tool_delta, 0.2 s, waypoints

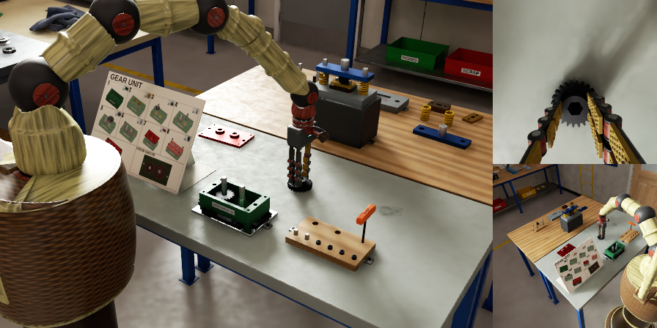R 169 942 1568, 1 100 0, -67 1 -74, 38. Base. Camera 981, 0 50 87, 100 0 0

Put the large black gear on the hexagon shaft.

R500503482500500500462 B500500500
